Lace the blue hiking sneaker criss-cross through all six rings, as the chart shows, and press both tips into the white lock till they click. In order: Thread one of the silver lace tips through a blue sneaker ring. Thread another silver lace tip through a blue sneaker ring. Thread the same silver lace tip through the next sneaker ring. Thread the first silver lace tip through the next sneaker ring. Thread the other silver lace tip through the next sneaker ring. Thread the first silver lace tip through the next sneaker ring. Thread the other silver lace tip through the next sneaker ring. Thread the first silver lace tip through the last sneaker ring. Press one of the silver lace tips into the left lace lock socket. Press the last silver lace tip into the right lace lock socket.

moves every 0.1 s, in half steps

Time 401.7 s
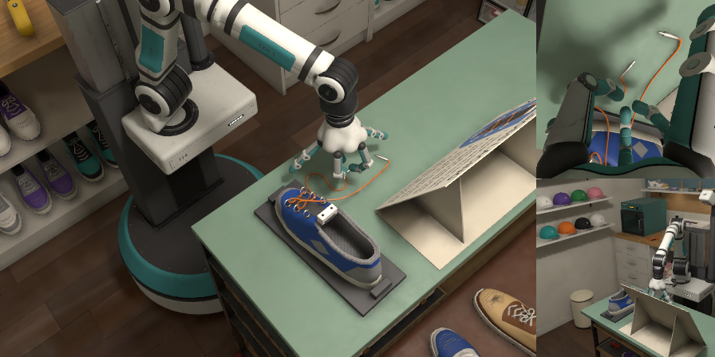C555 R526767445509599489533487406019t500483633i613463629m510514633r490514633l387463629e435679500

hold
hold
hold
hold
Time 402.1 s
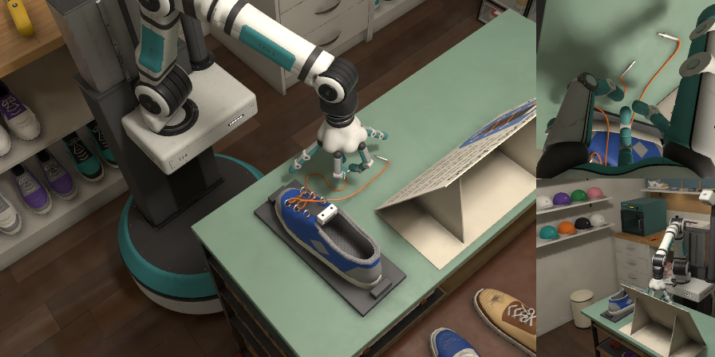C555 R526767445509599489533487406019t500483633i613463629m510514633r490514633l387463629e435679500

hold
R502506506502498502500
R507516512506496506500
R513528517511494509500
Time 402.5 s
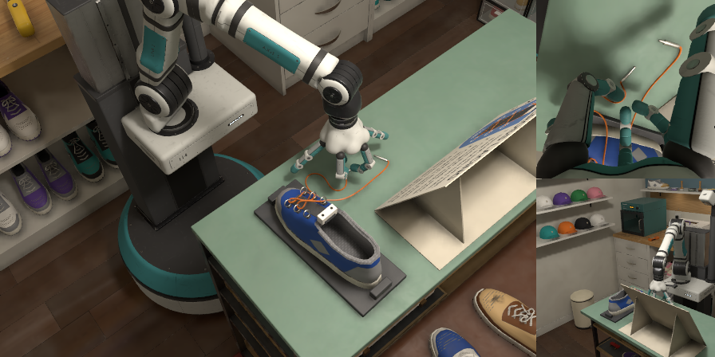C555 R527770446506600492535491407019t500483633i613463629m510514633r490514633l387463629e437679499

R517536521511492511500
R513538519511492509500
R507532514508494506500
R500522506
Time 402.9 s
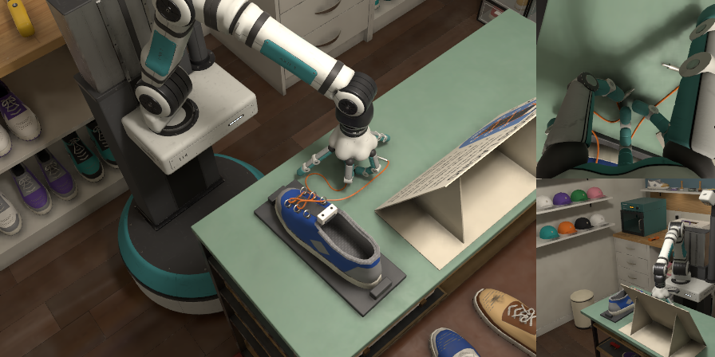C555 R530778450500600499540499408019t500483633i613463629m510514633r490514633l387463629e444682496

R496514500
R492508496
R490502495
R490500495
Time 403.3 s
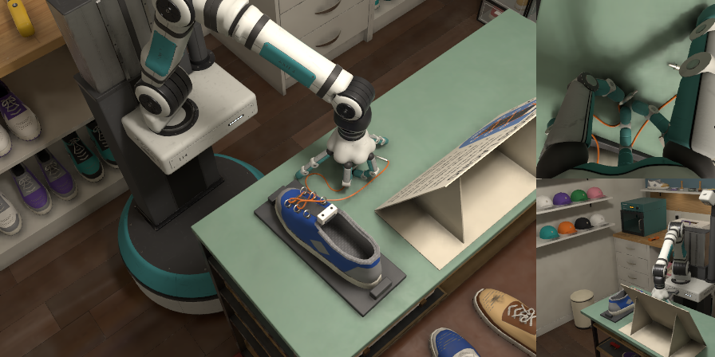C555 R529780450500600499540499408019t500483633i613463629m510514633r490514633l387463629e444682495

R492500496
hold
Rm499500500
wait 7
Rt500502500m499498500r501499500
Rt500505500m498496500r503496500
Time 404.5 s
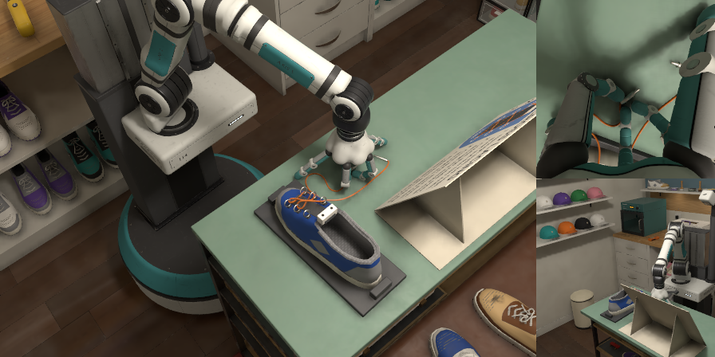C555 R528780449500600499540499408017t500483632i613463629m509514632r490514633l387463629e444682495

hold
Rt500505500m497496500r503496500
Rt500505500m497496500r503496500
Rt500505500m497496500r503496500
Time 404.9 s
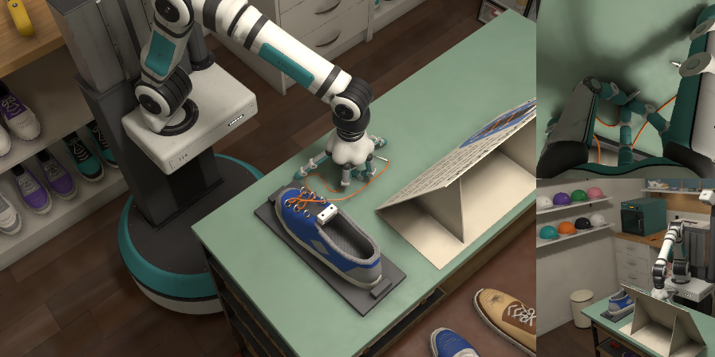C555 R528780449500600499540499408006t500490632i613463629m507509633r493509633l387463629e444682495

Rt500505500m497496500r503496500
Rt500501499m499499499r501499499
R496502500t500503497i498500501m497497497r503497497l503501503
Rt500505496i495502504m496496496r504496496l506502505
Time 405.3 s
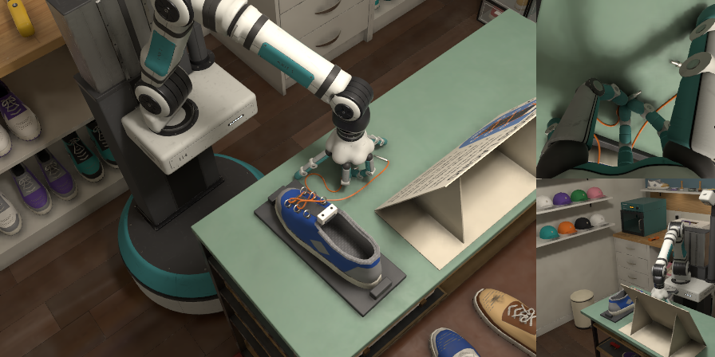C555 R528779449500600499540499408004t500491633i612464630m507508633r493508633l387463629e444682495

Rt500505497i494502505
Ri494502505l506502505
Ri494502505l506502505
Ri494502505l506502505
R498502500
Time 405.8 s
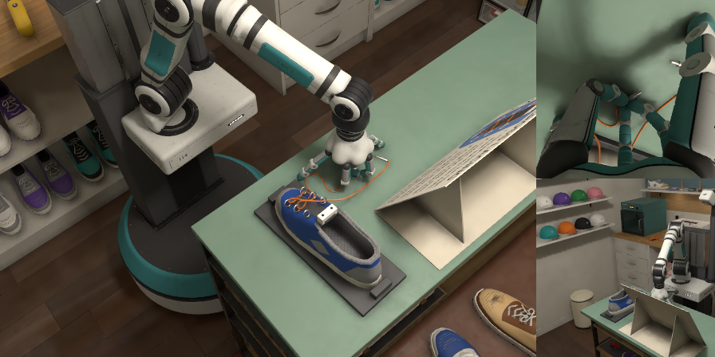C555 R528779449500600499540499408003t500492633i607465634m507508633r493508633l393465634e444682495

R498500500i494502505l506502505
R498496500
R498488500
R498478500i496501503l506502504
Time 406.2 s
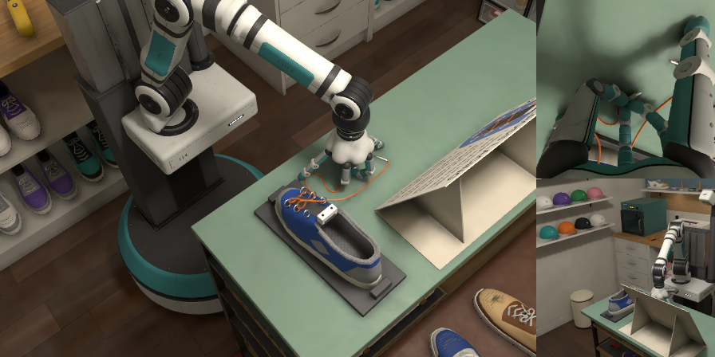C555 R528778449500600500540500408003t500492633i604467637m507508633r494507633l397466638e444682496

R498470500
R498472500l503501502
R498480500i499500500l504501502
R498490500
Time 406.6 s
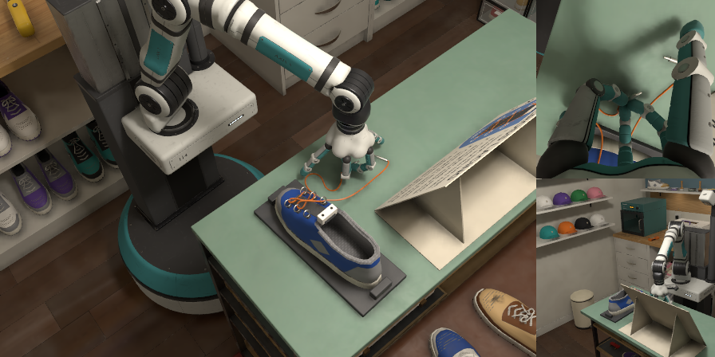C555 R528773449500600499540499408003t500492633i601467639m507508633r493507633l402468641e442682496

Ri498501501
Ri496501503l503501501
Ri495502503
hold
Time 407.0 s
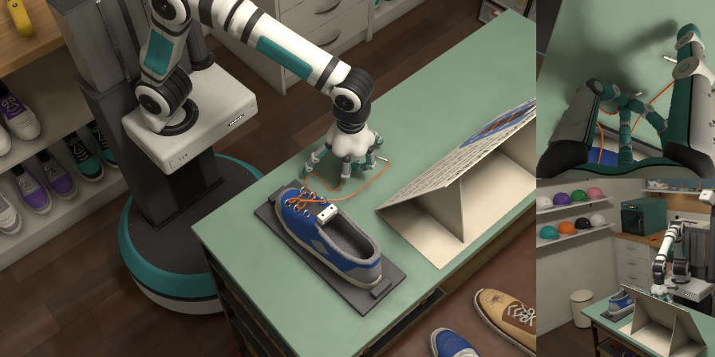C555 R528773449500600499540499408003t500492633i598468641m507508633r493507633l406469643e442682496

Ri499500500
R498494500i498500501
R500480506498496496500
R505460516498492492500
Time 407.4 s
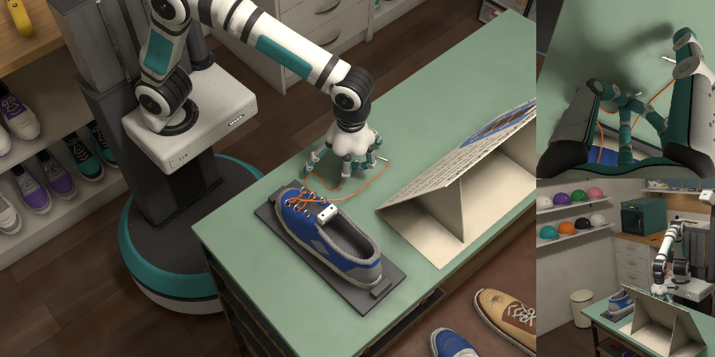C555 R529771449501600499541498409003t500492633i594469643m507508633r493507633l407470643e441681497

R509432528495484484500
R516408535491478478500
R518394541489476477500
R520392543489476477500
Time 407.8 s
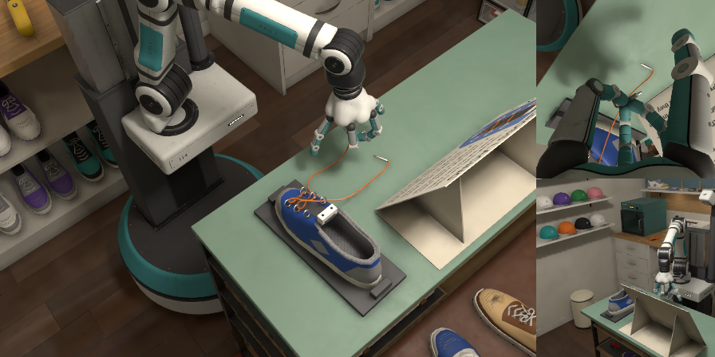C555 R532756456514599494551488415003t500492633i594469643m507508633r493507633l407470643e431678504

R520392543487474477500
R518392543485474475500
R518392543485476477500
R518392539483476477500
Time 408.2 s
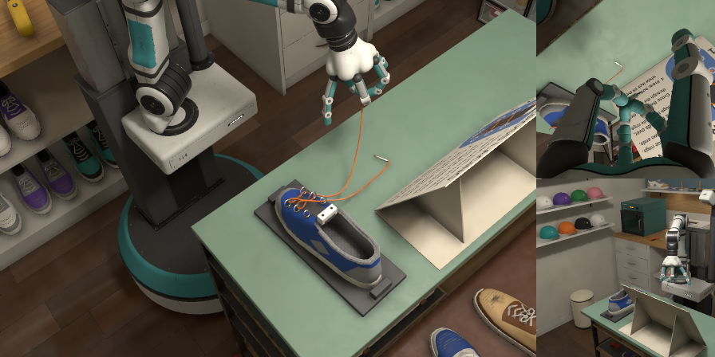C555 R538729466535593488564467431003t500492633i594469643m507508633r493507633l407470643e421676509

R513394523479474479500
R506396504475470483500
R494402470469466490500
R485406443462462496500
